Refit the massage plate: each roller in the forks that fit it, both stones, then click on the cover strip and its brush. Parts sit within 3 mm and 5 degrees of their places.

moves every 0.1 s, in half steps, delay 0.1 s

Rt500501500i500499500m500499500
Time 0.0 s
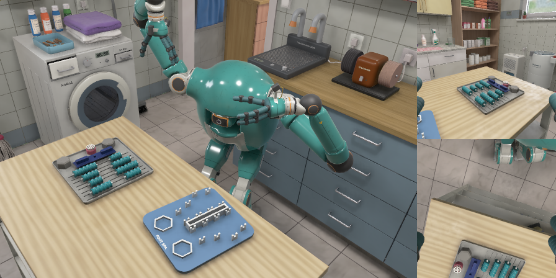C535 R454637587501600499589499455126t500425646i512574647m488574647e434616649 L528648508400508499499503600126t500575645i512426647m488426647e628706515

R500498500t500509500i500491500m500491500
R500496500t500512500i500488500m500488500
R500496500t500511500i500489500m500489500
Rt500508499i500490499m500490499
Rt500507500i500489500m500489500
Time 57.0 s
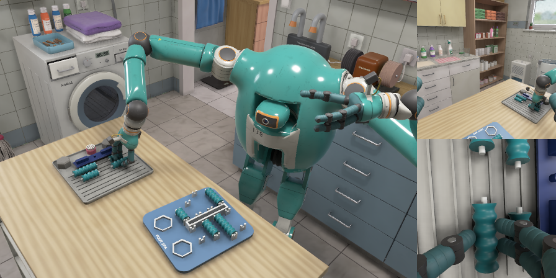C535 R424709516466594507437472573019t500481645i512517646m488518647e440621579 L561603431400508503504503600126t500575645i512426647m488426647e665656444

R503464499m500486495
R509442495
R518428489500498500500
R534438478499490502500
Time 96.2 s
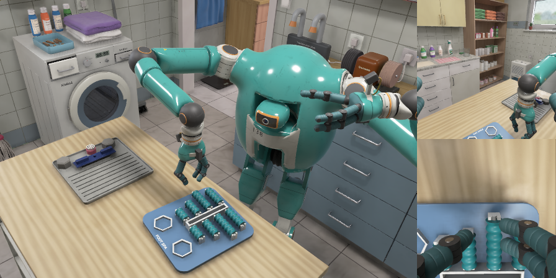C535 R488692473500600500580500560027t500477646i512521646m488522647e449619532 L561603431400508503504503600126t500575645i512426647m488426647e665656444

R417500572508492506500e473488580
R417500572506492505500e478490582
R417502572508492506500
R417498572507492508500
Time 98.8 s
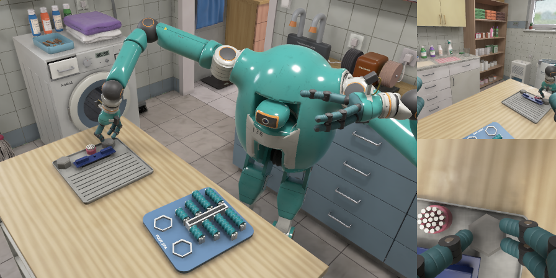C535 R405703546475595519561500580029t500476646i512522646m488523647e446613596 L561603431400508503504503600126t500575645i512426647m488426647e665656444

R502504501500498500500
R502504501
R500504500i500501500
R500504500
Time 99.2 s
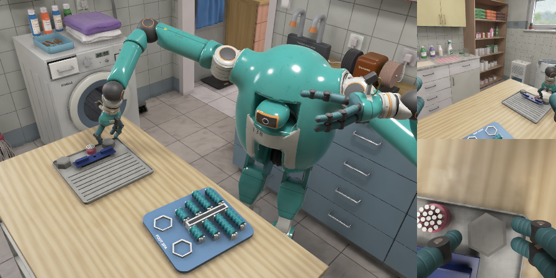C535 R406704546475595519560500580051t500466646i512534646m488533647e446613596 L561603431400508503504503600126t500575645i512426647m488426647e665656444

R500506500
R501508498
R500512500
R500516500
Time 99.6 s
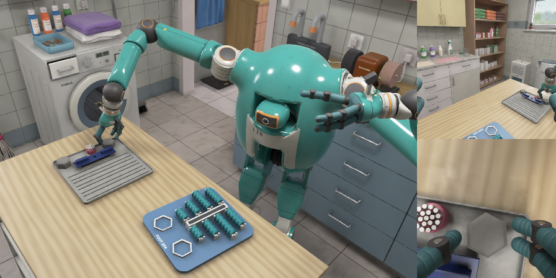C535 R406706546475595519560500580051t500465646i512534647m488534647e446614595 L561603431400508503504503600126t500575645i512426647m488426647e665656444

R500518500
R500512500
hold
hold
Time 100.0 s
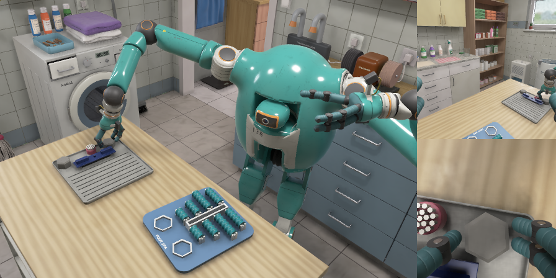C535 R406709546475595519560500580051t500465646i512534647m488534647e445615594 L561603431400508503504503600126t500575645i512426647m488426647e665656444

R502500501t500505500i500496500m500495500
Ri500495500
Rt500505500i500495500m500495500
Rt500506500i500495500m500494500
Rt500501500i500495500m500499500
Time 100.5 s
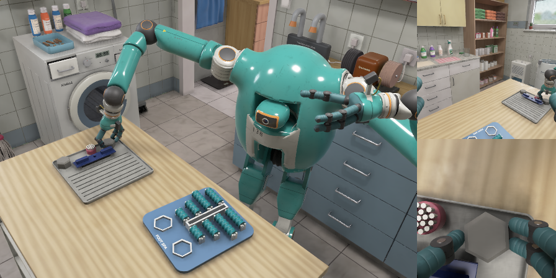C535 R406709546475595519560500580044t500469646i512530647m488530647e445615594 L561603431400508503504503600126t500575645i512426647m488426647e665656444

Rt500505499i500497500m500496499
Rt500515495i500489497m500488496
Rt500526491i500482495m500481494
R500498500t500528489i500479493m500479493
R500484500t500528489m500478493
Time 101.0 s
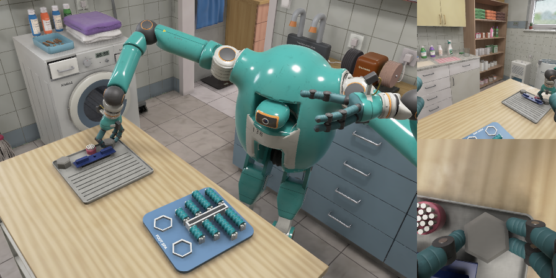C535 R406709546475595519560500580039t500471645i512528647m488528646e445615594 L561603431400508503504503600126t500575645i512426647m488426647e665656444

R501464498
R507440490t500527490
R514426478500498500500
R527438460500490500500
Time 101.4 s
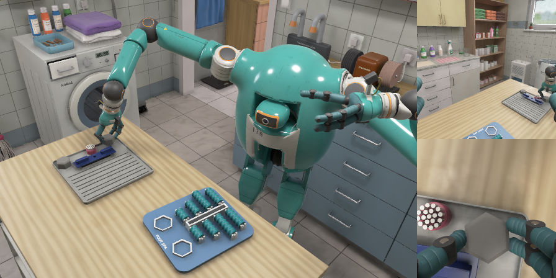C535 R407701545475595518560500580038t500472645i512528646m488528646e447613596 L561603431400508503504503600126t500575645i512426647m488426647e665656444

R536462444500480500500
R547484425501476498500
R556494411500474500500
R559500408500474500500
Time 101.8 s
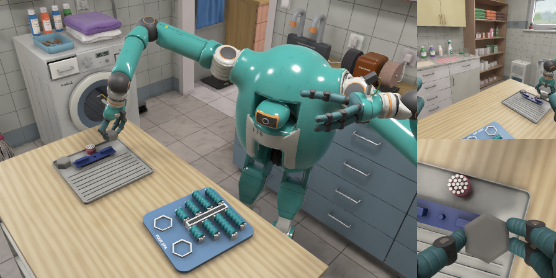C535 R414692533473595515550500587038t500472645i512528646m488528646e446612593 L561603431400508503504503600126t500575645i512426647m488426647e665656444

R559500408500474500500e480512432
R559500408500474500500e485510427
R559498408500474500500
R559500408500474500500
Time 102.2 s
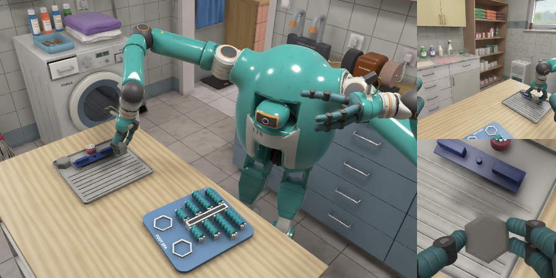C535 R427692512471595510531500595038t500472645i512528646m488528646e442615579 L561603431400508503504503600126t500575645i512426647m488426647e665656444

R559498408498474499500
R559500408498474499500
R559500408500474500500
R560500406500474500500e514508410
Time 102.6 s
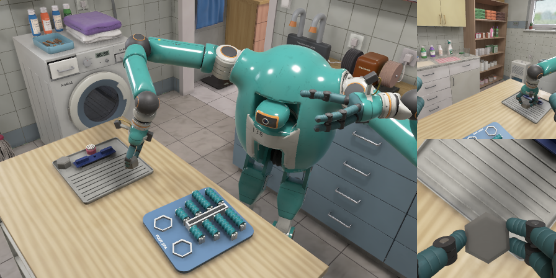C535 R441692490470595503510500600038t500472645i512528646m488528646e441620556 L561603431400508503504503600126t500575645i512426647m488426647e665656444

R557500407498474499500
R558500410498474499500
R561502409500474500500
R559498408500474500500
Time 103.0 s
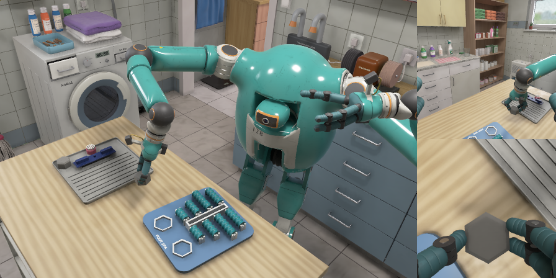C535 R452692472470595497493501600038t500472645i512528646m488528646e444621542 L561603431400508503504503600126t500575645i512426647m488426647e665656444

R559498408498474499500
R559500408498474499500
R559500408499474502500
R559498408499474502500
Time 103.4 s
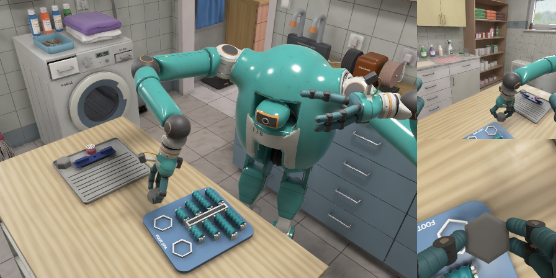C535 R467692449471595491471500596038t500472645i512528646m488528646e455625519 L561603431400508503504503600126t500575645i512426647m488426647e665656444

R559498408498472499500
R558500410498472499500
R555504413498474499500
R546518427498478499500
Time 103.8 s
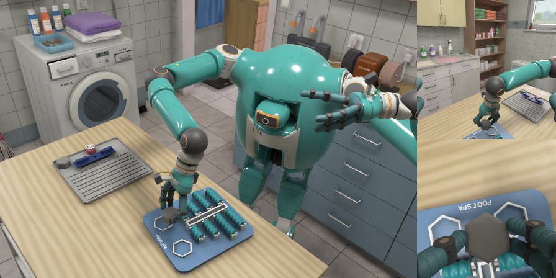C535 R478692431473595486454501589038t500472645i512528646m488528646e466627508 L561603431400508503504503600126t500575645i512426647m488426647e665656444

R535534448498486499500
R518542471499492502500
R505540489
R501524498498500499500
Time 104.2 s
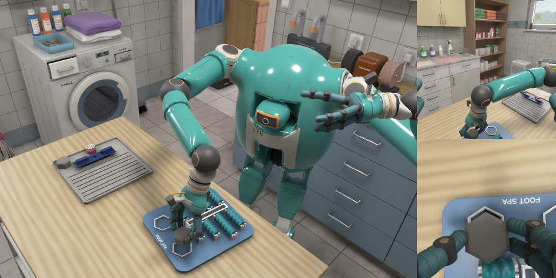C535 R486698419475595483444501583038t500472645i512528646m488528646e477632499 L561603431400508503504503600126t500575645i512426647m488426647e665656444

hold
hold
R500500500
R500502500
R498508499499500506500
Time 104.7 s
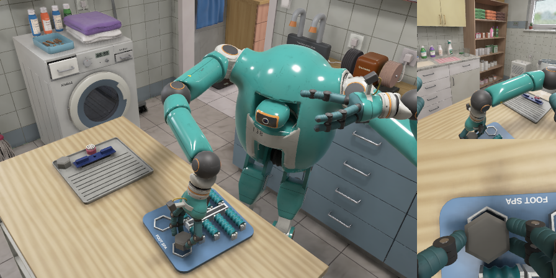C535 R486701418475595482444501583038t500472645i512528646m488528646e477634499 L561603431400508503504503600126t500575645i512426647m488426647e665656444

R496516498500500511500
R499518497501500507500
R498518499501500503500
R500518500
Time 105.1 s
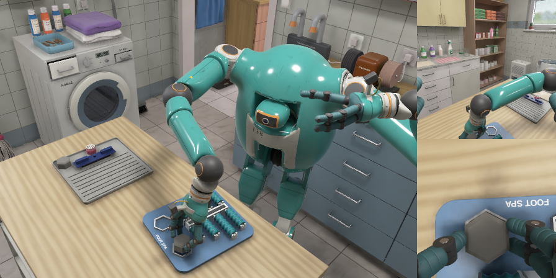C535 R485705418471594482444498583038t500472645i512528646m488528646e479635498 L561603431400508503504503600126t500575645i512426647m488426647e665656444

R500516500
R500510500
Rt500526490i500478493
hold
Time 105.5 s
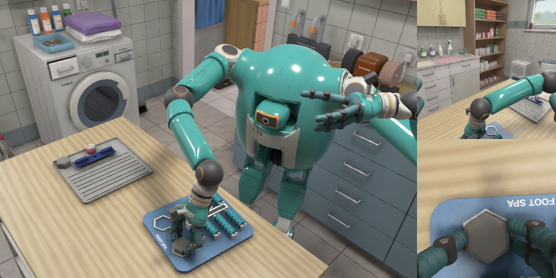C535 R485707418470594482444498583038t500472645i512528646m488528646e480637498 L561603431400508503504503600126t500575645i512426647m488426647e665656444

hold
Rt500514496i500489497m500489497
Rt500501500i500500501m500500501
Rt500499500i500501500m500501500
Rt500497500i500502500m500502500
Rt500497500i500503500m500503500
Rt500496500i500504500m500504500
Rm500503500
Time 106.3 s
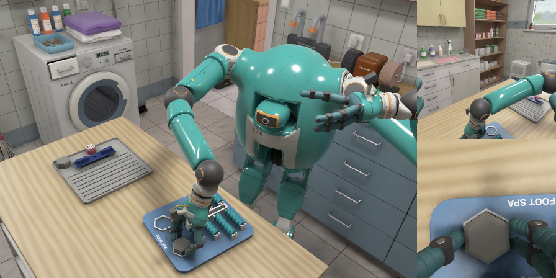C535 R485707418471594482444498583045t500469645i512531647m488531647e480637498 L561604431400508503504503600126t500575645i512426647m488426647e665656444

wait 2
Rt500499500
R500488500
R499468502
R489446510
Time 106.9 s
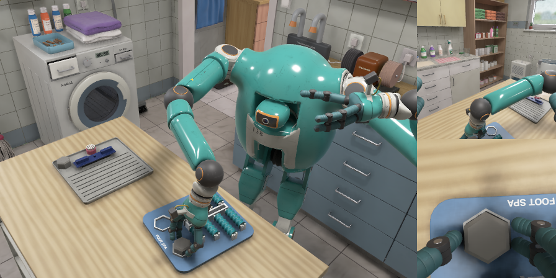C535 R485707418471594482444498583051t500466645i512534647m488534647e479636498 L561603431400508503504503600126t500575645i512426647m488426647e665656444

R471432526
R448438542500504500500
R431466556500514500500e437468548
R419490567501520498500e435478556
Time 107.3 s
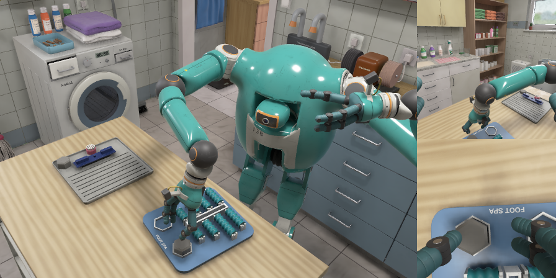C535 R479694423470594482445499583051t500466645i512534647m488534647e471628503 L561603431400507503504504600126t500575645i512426647m488426647e665656444

R416498569501518498500
R415498571500516500500
R414502573501516498500
R415502571501516498500
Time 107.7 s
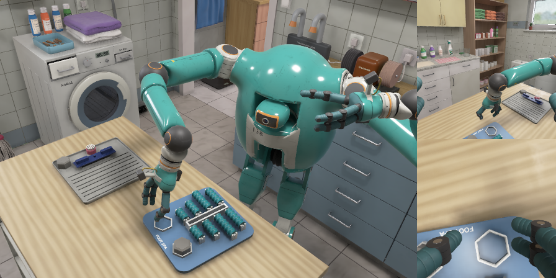C535 R459692441468594486458499591051t500466645i512534647m488534647e454624521 L561603431400508503504503600126t500575645i512426647m488426647e665656444

R415500571501516498500
R415500571500514500500
R415500571500514500500
R415502571501516498500
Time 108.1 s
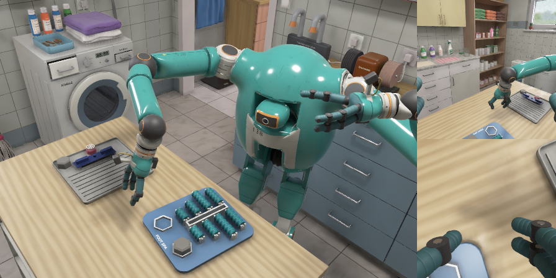C535 R443692454468594489467500594051t500466645i512534647m488534647e447624533 L561603431400508503504503600126t500575645i512426647m488426647e665656444

R415500571501516498500
R415500571500514500500
R415500571500514500500
R413500570501516498500e489492554
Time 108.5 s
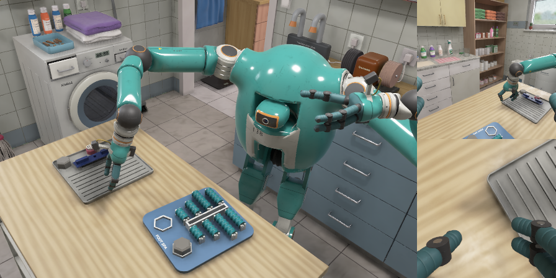C535 R424692470468594493478500598051t500466645i512534647m488534647e442623548 L561603431400508503504503600126t500575645i512426647m488426647e665656444

R415500571501516498500e492490551
R415500571500514500500e494492548
R415500571500514500500
R413500570500516500500
